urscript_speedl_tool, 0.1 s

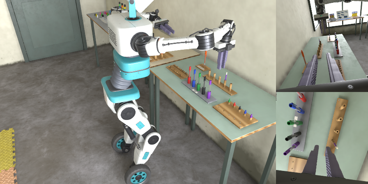R 482 717 1379, 0 100 0, 88 0 48, 20. L 224 647 1840, 51 24 -83, -85 0 -53, 26. Base. Camera 890, -2 54 84, 100 4 0

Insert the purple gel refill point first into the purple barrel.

speedl(in_tool([-0.011, 0.144, 0.093, 0.00, 0.00, 0.00]), a=5) # right
rq_move(215) # right
speedl(in_tool([0.000, 0.000, 0.000, 0.00, 0.00, 0.00]), a=5) # left
rq_move(204) # left
set_base([0.000, 0.000, 0.00])
